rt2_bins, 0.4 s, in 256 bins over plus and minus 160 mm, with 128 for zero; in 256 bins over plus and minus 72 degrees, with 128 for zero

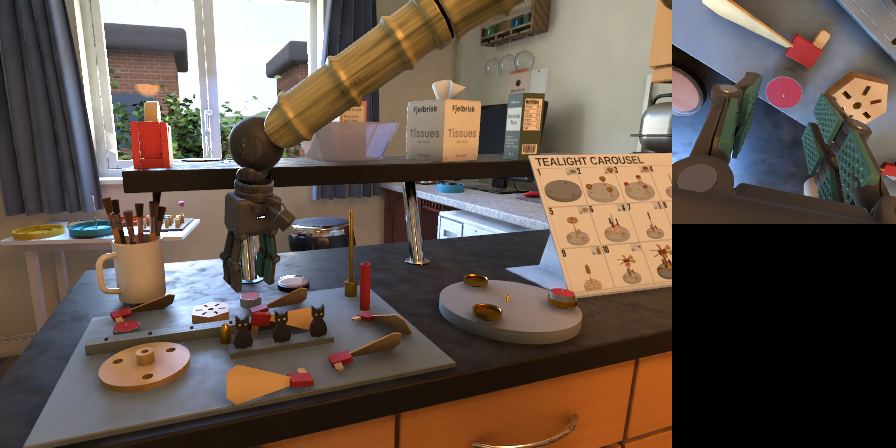R 869 -454 68, 18 -7 -98, 39 92 1, 50. Base. Camera 390 101 311, 47 -86 -21, -88 -48 0

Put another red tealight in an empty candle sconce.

0 128 127 104 128 128 128 144 128 128 128
